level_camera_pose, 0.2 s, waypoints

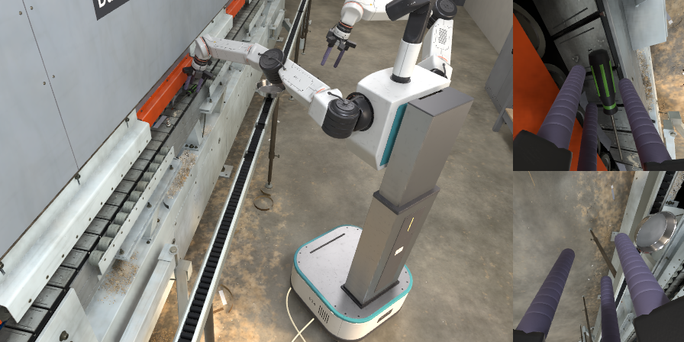R 354 707 1639, -26 96 6, -70 -14 -70, 60. L -278 887 1697, -33 92 18, 88 38 -30, 51. Camera 1837, 3 64 77, 100 -4 0
R588677660474596506430486430060 L430722674467592518588538470051

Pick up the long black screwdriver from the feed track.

R589677660 L430724675466592519587538469051
